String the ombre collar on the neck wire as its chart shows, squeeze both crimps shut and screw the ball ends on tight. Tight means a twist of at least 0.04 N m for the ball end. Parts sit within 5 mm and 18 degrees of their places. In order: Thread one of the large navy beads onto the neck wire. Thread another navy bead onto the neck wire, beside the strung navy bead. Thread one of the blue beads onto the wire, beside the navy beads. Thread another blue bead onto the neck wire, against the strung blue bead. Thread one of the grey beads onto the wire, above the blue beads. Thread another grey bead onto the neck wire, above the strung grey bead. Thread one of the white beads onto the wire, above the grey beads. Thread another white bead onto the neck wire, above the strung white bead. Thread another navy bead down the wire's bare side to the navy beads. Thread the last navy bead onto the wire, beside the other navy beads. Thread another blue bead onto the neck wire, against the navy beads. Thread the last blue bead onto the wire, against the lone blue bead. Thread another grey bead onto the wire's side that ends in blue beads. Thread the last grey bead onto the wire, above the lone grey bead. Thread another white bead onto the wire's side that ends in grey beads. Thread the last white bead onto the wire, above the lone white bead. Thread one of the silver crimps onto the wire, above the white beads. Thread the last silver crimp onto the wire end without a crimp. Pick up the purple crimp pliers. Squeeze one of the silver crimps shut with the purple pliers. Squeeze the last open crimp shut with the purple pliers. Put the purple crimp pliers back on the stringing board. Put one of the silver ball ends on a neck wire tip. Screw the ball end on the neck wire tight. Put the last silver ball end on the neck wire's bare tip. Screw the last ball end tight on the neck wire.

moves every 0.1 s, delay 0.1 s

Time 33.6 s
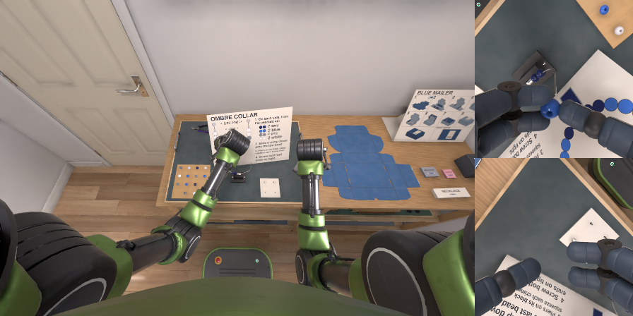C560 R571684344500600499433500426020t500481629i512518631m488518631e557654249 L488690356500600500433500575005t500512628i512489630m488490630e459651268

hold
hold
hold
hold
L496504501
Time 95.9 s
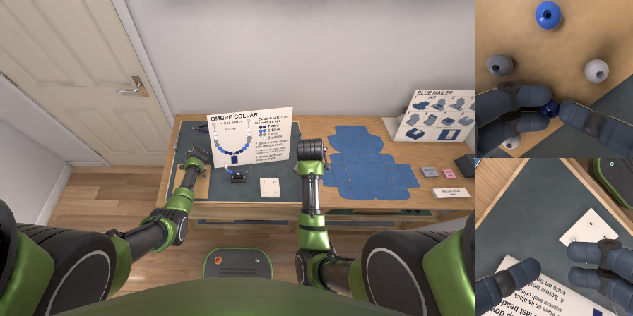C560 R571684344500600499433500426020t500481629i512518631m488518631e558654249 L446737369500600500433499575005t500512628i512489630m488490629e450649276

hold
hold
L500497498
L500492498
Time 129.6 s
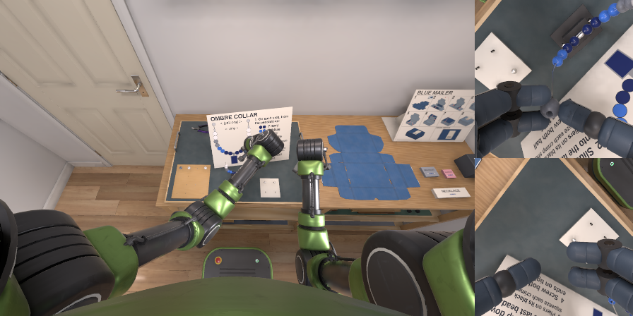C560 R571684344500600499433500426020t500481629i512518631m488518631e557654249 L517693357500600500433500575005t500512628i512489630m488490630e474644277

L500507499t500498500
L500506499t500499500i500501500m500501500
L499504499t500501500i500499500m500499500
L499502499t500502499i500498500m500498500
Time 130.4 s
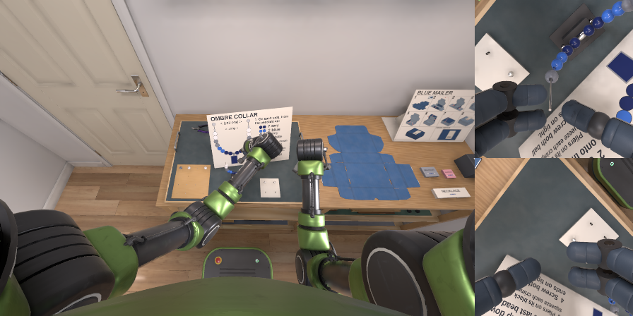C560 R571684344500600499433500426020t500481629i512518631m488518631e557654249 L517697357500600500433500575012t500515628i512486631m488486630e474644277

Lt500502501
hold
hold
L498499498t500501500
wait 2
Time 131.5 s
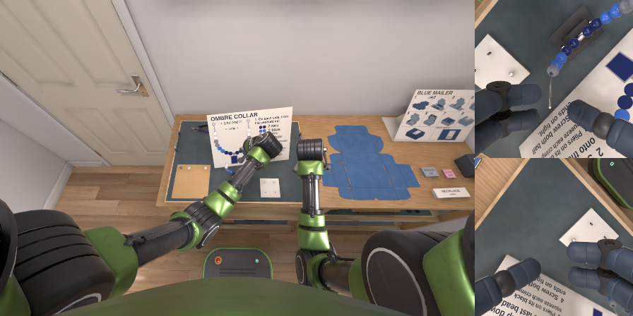C560 R571684344500600499433500426020t500481629i512518631m488518631e557654249 L517695357500600500433500575020t500519629i512482631m488482630e474644277

L468481503
L458486504
L448493506
L442498507
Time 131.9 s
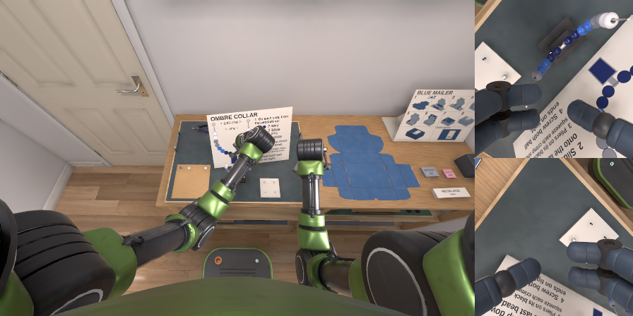C560 R571684344500600499433499426020t500481629i512518631m488518631e557654249 L507688358500600500433500575020t500519629i512482631m488482630e469646275

L438503508
L438507507
L439511507
L440514508
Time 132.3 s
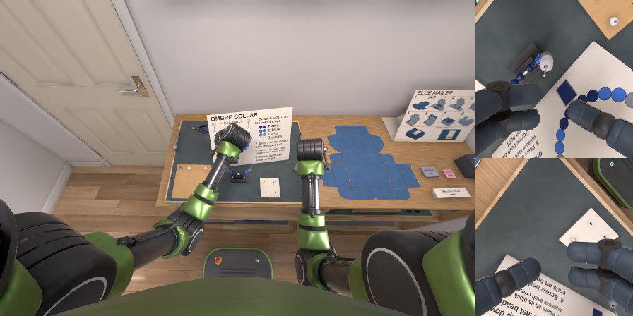C560 R571684344500600499433500426020t500481629i512518631m488518631e558654249 L486689361500600500434500575020t500519629i512482631m488482630e460649271

L441518507
L441520507
L443523507
L444525507
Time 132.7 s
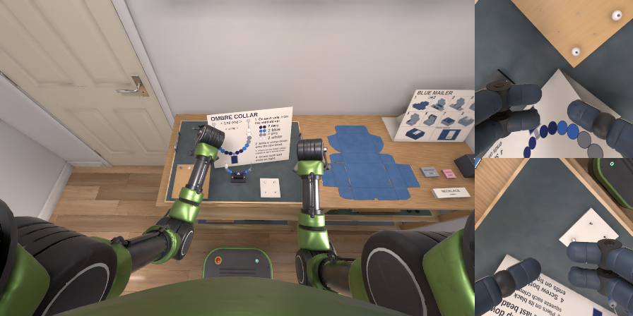C560 R571684344500600499433500426020t500481629i512518631m488518631e558654249 L464695364500600500434500575020t500519629i512482631m488482630e453651268

L445528506
L446531506
L449534506
L451536506
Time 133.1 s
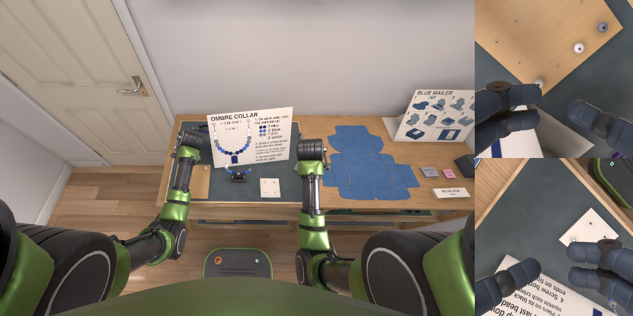C560 R571684344500600499433500426020t500481629i512518631m488518631e558654249 L444705367501600500434501575020t500519629i512482631m488482630e449652267

L457538505
L463540504
L474537502
L484531501
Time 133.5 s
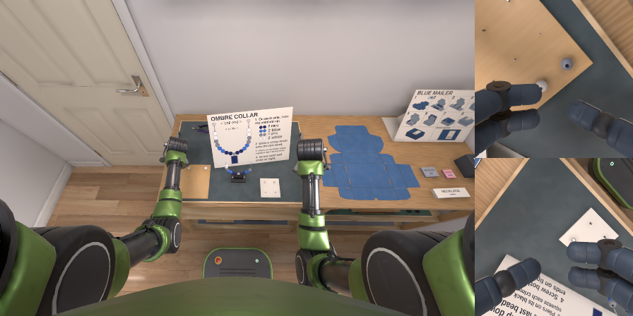C560 R571684344500600499433500426020t500481629i512518631m488518631e558654249 L428719369501600500433501575020t500519629i512482631m488482630e445651270

L493519500
hold
hold
hold
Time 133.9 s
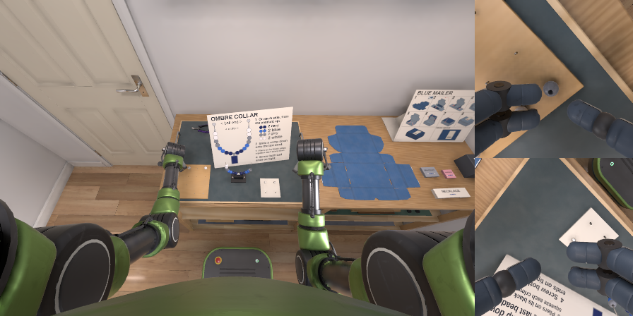C560 R571684344500600499433500426020t500481629i512518631m488518631e558654249 L423728369500600500433500575020t500519629i512482631m488482630e444650272

hold
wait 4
L501507499
L501514499
L500520499
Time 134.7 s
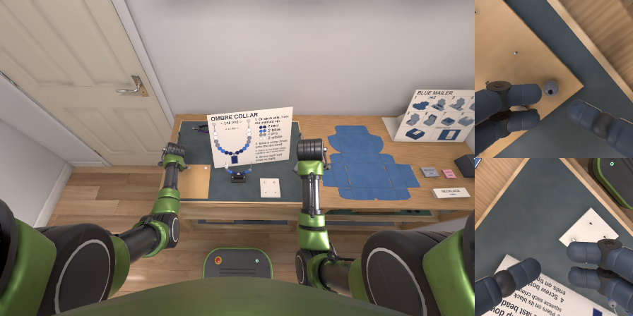C560 R571684344500600499433500426020t500481629i512518631m488518631e558654249 L424728369500600500433500575020t500519629i512482631m488482630e444650273

L500520499
L500516499
L500509499
L500504499
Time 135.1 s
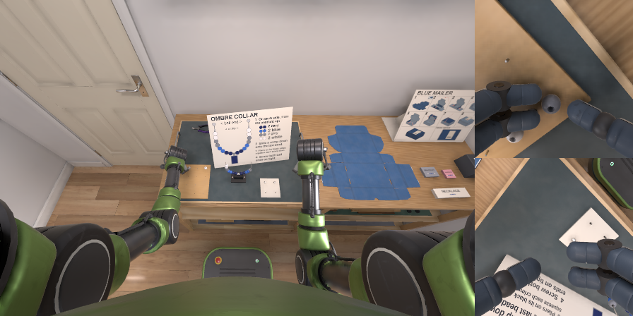C560 R571684344500600499433500426020t500481629i512518631m488518631e558654249 L424736369500600500433500575020t500519629i512482631m488482630e444649275

hold
Lt500501501
Lt500497501i500504500m500504500
Lt500496501i500505500m500505500
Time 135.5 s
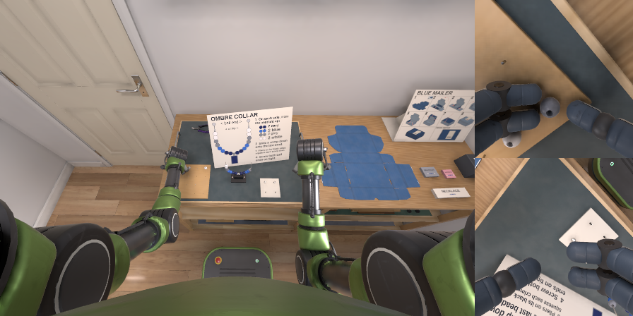C560 R571684344500600499433500426020t500481629i512518631m488518631e558654249 L423736370500600501433499575019t500519629i512482631m488482630e444649276

Lt500496501i500505500
Lt500496501i500505500m500505500
Lt500496501i500505500m500505500
Lt500496501i500499500m500505500
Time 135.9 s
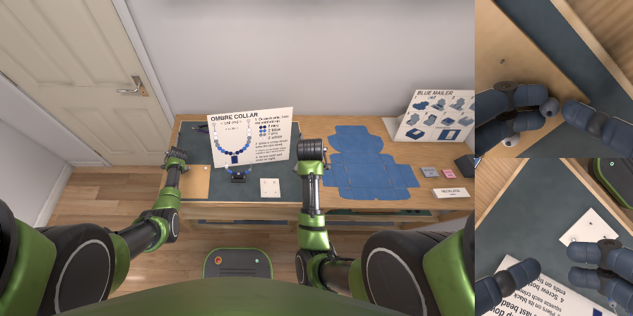C560 R571684344500600499433500426020t500481629i512518631m488518631e558654249 L423736370500600501433499575010t500514629i512487631m488487630e444649276

Lt500501500i500501499m500501500
Lt500499499i500503498m500501499
Lt500497497i500505497m500502498
Lt500495498i500505498
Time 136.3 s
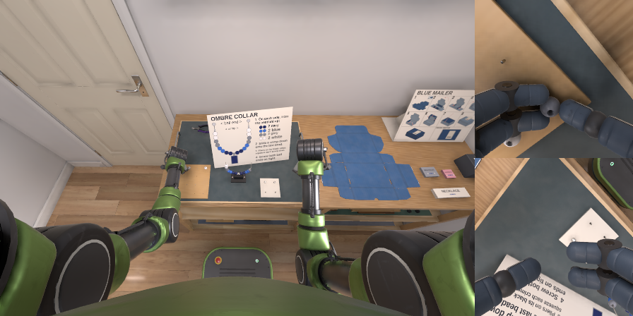C560 R571684344500600499433500426020t500481629i512518631m488518631e558654249 L424736370500600501433499575007t500513629i512488631m488490631e444649276

hold
Lm500502499
hold
Lm500503499
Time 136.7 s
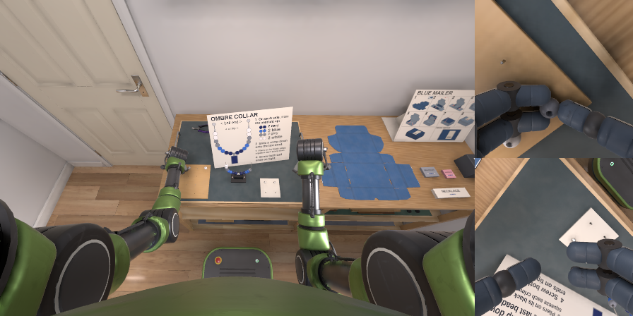C560 R571684344500600499433500426020t500481629i512518631m488518631e558654249 L424736369500600501433499575005t500511628i512489630m488490630e444649276

hold
hold
L500497499
L500492499
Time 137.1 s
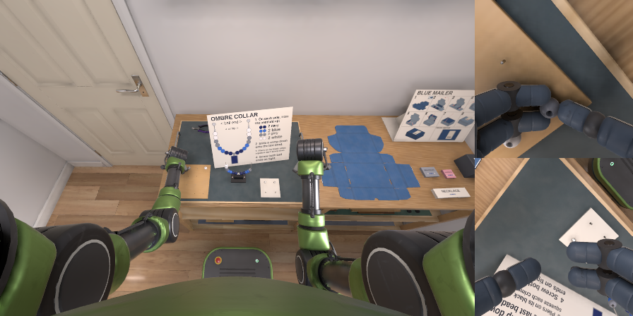C560 R571684344500600499433500426020t500481629i512518631m488518631e558654249 L424736369500600500433500575004t500511628i512489630m488491630e444649276

L500485499
L501477498
L506466497
L513457497
